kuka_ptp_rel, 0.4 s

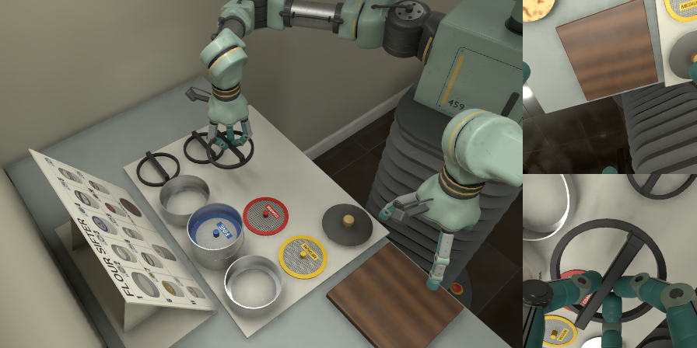R joints 75 75 -66 110 -134 124 5, 407 -436 1026, 0 0 -100, -97 24 1, 10, tips 0 -16 146, 8 7 143, -8 7 144. L joints 105 21 -84 102 -116 122 -50, 449 52 1140, 0 0 -100, 0 -100 0, 142, tips 0 82 147, 71 -41 147, -71 -41 147. Torso joints 412. Base. Camera 942 74 1795, -50 -39 -77, -62 78 1

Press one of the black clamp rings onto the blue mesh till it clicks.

R: PTP_REL {A1 4.85, A2 -14.32, A3 -3.85, A4 -14.16, A5 -3.91, A6 1.59, A7 -1.06}
R: GRIP(0.0)
L: PTP_REL {A1 0.09, A2 -0.04, A3 0.05, A4 0.07, A5 0.04, A6 0.07, A7 0.09}
